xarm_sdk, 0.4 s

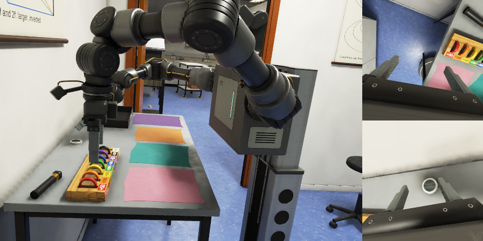R 687 -294 82, 68 16 -72, 6 -99 -15, 72. L 560 327 213, 0 0 -100, 0 -100 0, 110. Base. Camera 499 1008 464, -19 -95 -25, -98 18 9
right.set_servo_cartesian([687.1, -293.9, 82.2, -167.9, -42.5, -4.6])
right.set_gripper_position(558)
left.set_servo_cartesian([559.6, 326.6, 212.6, 180.0, 0.0, 0.0])
left.set_gripper_position(850)
base.move(0.0, 0.0, 0.0)

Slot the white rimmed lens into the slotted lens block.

right.set_servo_cartesian([701.5, -298.1, 35.4, -179.0, -45.2, 6.5])
right.set_gripper_position(561)
left.set_servo_cartesian([559.7, 326.7, 212.5, 180.0, 0.0, 0.0])
